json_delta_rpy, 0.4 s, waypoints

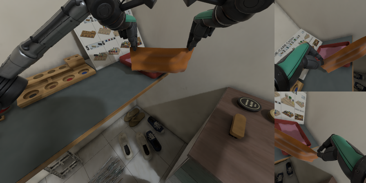R 613 -67 165, 29 14 -95, 95 10 30, 0, tips 12 41 125, 16 53 126, 7 45 62, -10 43 56, -22 41 51. L 593 137 166, 31 -8 -95, -95 -6 -30, 0, tips 14 -40 125, 16 -53 126, 7 -45 63, -10 -43 56, -22 -42 51. Base. Head 14 30. Camera 192 21 313, 70 21 -69, 24 -97 -6

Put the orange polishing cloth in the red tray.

{"right": {"position": {"x": 0.1, "y": 1.4, "z": 0.0}, "rotation": {"roll": -0.1, "pitch": 0.0, "yaw": 0.0}, "thumb": {"thumb_x": 5.0, "thumb_y": 20.3, "thumb_z": -7.9}, "index": {"index_x": 3.4, "index_y": -21.1, "index_z": -9.3}, "middle": {"middle_x": 0.0, "middle_y": -0.8, "middle_z": 0.6}, "ring": {"ring_x": 0.1, "ring_y": -0.4, "ring_z": -0.1}, "little": {"little_x": 0.6, "little_y": -0.7, "little_z": 0.7}}, "left": {"position": {"x": -0.3, "y": 1.0, "z": 0.1}, "rotation": {"roll": -0.1, "pitch": -0.1, "yaw": 0.0}, "thumb": {"thumb_x": 2.8, "thumb_y": -20.0, "thumb_z": -7.7}, "index": {"index_x": 3.4, "index_y": 21.1, "index_z": -8.3}, "middle": {"middle_x": 0.0, "middle_y": 0.0, "middle_z": -0.1}, "ring": {"ring_x": -0.2, "ring_y": -0.3, "ring_z": -0.3}, "little": {"little_x": 0.4, "little_y": 0.1, "little_z": 0.0}}, "base": {"forward": 2.6, "left": -4.5, "turn_left": -5.3}}
